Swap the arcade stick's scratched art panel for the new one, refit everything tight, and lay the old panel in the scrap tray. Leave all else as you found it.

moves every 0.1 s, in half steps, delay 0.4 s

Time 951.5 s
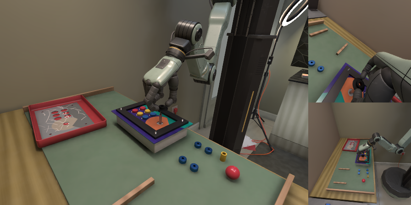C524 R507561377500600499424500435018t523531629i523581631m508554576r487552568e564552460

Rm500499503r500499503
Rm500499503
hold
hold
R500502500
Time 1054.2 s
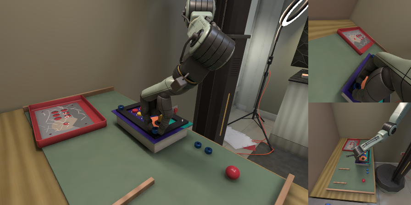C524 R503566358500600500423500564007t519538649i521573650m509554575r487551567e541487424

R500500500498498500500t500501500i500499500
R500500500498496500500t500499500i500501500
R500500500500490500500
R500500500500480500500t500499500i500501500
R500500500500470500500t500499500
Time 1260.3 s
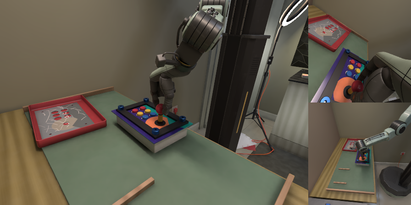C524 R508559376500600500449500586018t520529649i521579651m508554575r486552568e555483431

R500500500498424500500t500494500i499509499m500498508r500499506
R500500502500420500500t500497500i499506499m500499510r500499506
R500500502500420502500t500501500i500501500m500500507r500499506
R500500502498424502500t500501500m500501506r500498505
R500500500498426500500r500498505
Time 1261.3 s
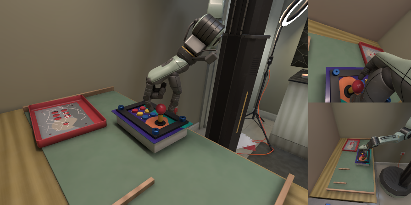C524 R508559376500600501401500485027t520524649i520588650m508553588r487549578e567505467

R500500500498446498500
R498500500498446500500
R498500502500446500500
R500500502500446498500
R500500500500446498500
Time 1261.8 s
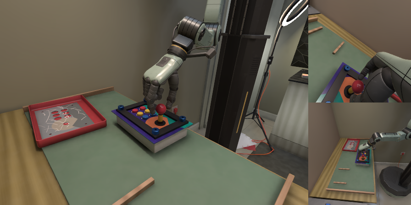C524 R508559376500600501426500433027t520524649i520588650m508552589r487548580e567507476

R500500500500446500500
R500500500500444500500
R500502500500440498500
R498500500500438498500
R498500500500436498500
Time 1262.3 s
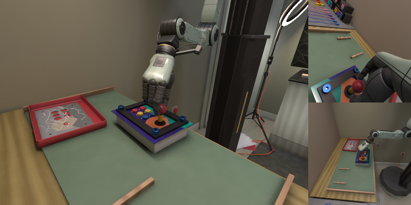C524 R508558376500600500470500405027t520524649i520588650m508552589r487548580e562507475

R498500500500430500500
R498500500500426500500
R500498500502426498500
R500498500502424498500
R500500500502424500500
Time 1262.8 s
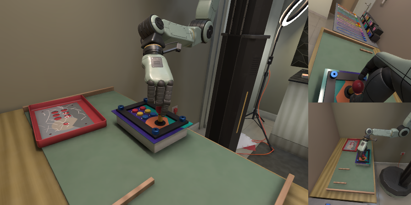C524 R508559376499600500536500407027t520524649i520588650m508552589r487548580e550501466

R500500500502428500500
R500498500502436500500
R500498500502458500500
hold
hold
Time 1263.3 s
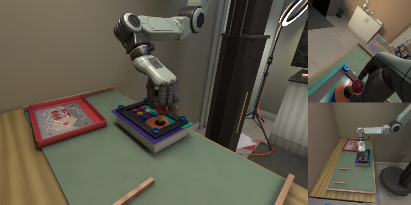C524 R508559376500600499588500453027t520524649i520588650m508552589r487548580e535487449

R500498502
Rt500504500i500496500
R500500500500502500500
R500500500500504500500t500504500i500496500
R500500500500508500500t500504500i500496500
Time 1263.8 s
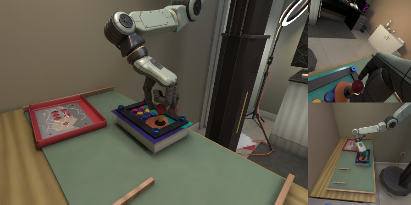C524 R508558376500600500596500470027t520524649i520588650m508552589r487548580e532482443

R500500500500512500500i500496500
R500500502500520500500t500504500i500496500
R500500500500532500500t500504500i501496500
R500502500500540500500t500504500i500499500
R502500502498546500500t500502499i500497499
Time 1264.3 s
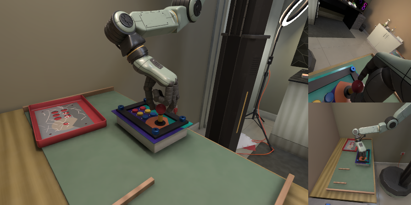C524 R508558376500600500594500466020t520529649i520583650m508552589r487548580e533483445

R502500502498556500500t501507498i500492498m500500498r500500498
R500502500500562500500t502513497i502486497m500499496r500500496
R500500500500562500500t503515497i502486497
R500500500500562502500m500500496r500500496
R502500500500564502500t503515496i502486496m500500496r500500497
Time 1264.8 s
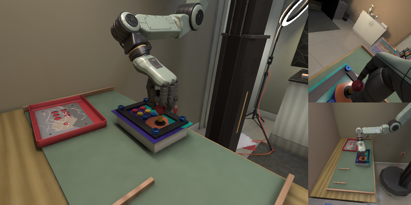C524 R508558376500600500576500435016t519531649i520581650m508552589r487548580e541494456

R502500500498564500500m500500496r500500497
R502500500498562500500m500500496r500501497
R502500500500562502500
R502500500500560502500m500500496r500501497
R502500500500558502500
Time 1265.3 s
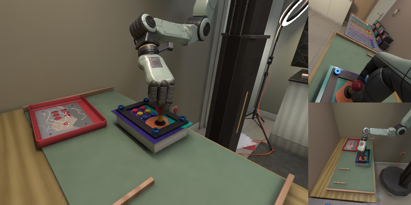C524 R508558376500600500524500403014t519533648i520579650m509552583r487549574e554503469

R502500500500558502500m500501497r500501497
R500500500500556500500
R500500500500554500500
R502500500502554502500t502514497m500501499r500501499
R502500500502556502500
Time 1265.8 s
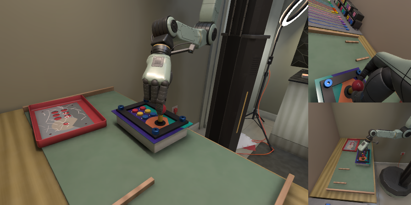C524 R508558376500600500467500406014t519533648i520580650m509552578r486550570e564507476

R500500498502556502500
R500500498502558502500
R500500500500562500500
R500500500500562500500
R500500498502562502500
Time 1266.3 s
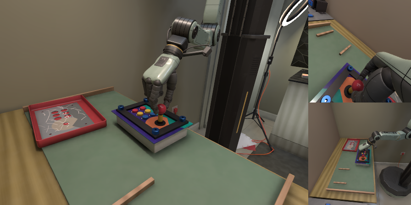C524 R508559376500600500420500440015t519533648i520579650m509554576r486551568e567507475

R500500498502564500500
R500500498502564500500
R500500498504562500500
R500500498502562500500
R500500500502564500500
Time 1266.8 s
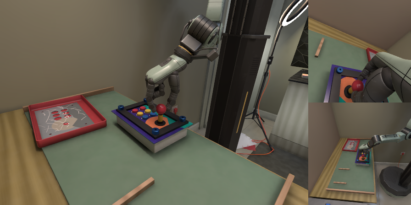C524 R508559376500600499400500496015t519533648i520579650m509554576r486551568e566504463

R500500500502564500500
R500500498502564498500
R500500500502564498500
R498500500502558498500
R500500500502546498500t504515496
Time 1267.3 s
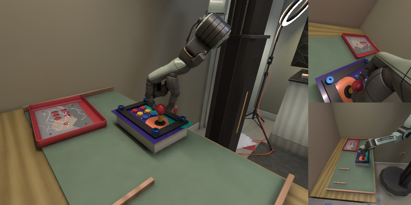C524 R508559376500600499413500549015t519533648i520579650m509554576r486551568e562495445

R500500500502532500500
R498498500502516498500
hold
hold
R498500500500496500500t502512497i502489497
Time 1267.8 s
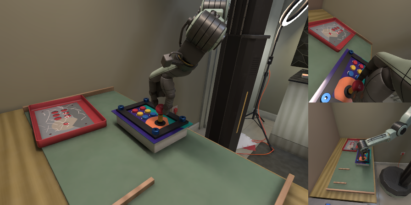C524 R508559376499600500451500587015t520533648i520579650m509554576r486551568e555483431

R498500500500494500500t501504499i501496499
R500500500500488500500t500499500i500501500
R500500500500478500500
R498500500500458500500t500499500
R500500500500438500500t500499500i500501500
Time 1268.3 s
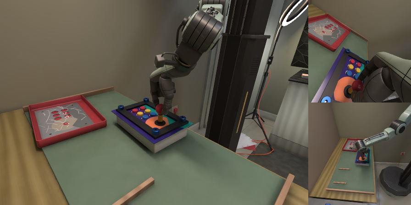C524 R508559376500600500452500587015t520533648i520580650m509554576r486551568e555482430

R502500502500426500500t500498500i500502500
R502500502500420500500t499496500i499503500
R500500502498420502500
R500502500498422502500i500501500m500499503r500499503
R500502500500422500500i500501500m500500507r500499506
